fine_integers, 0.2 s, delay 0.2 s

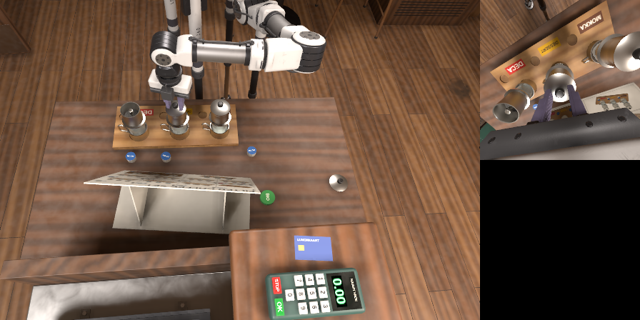R 439 -378 178, 1 0 -100, 64 77 0, 30. Base. Camera 1013 -539 973, -36 28 -89, 49 87 7
43871,-37844,17753,10685,29471,-23,2963,0,0,0

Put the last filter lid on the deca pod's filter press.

44118,-37694,19299,10678,29463,-36,2954,2,-5,1
